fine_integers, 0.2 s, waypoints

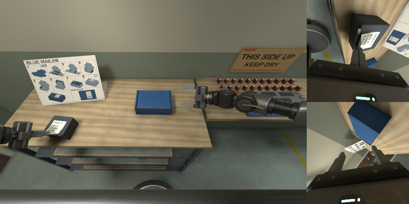R 586 -166 178, 42 82 -38, -67 0 -74, 80. L 395 542 108, 43 -39 -81, 86 -10 50, 0. Base. Head 0 52. Camera 125 0 711, 62 0 -79, 0 -100 0
58596,-16562,17811,-16709,10329,1072,7986,39534,54214,10806,19606,15918,1144,10,0,0,0,14,9066

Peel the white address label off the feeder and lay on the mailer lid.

59016,-16448,17716,-17020,10107,908,7686,39642,54224,11487,19700,15928,1170,10,3,-1,1,10,9065
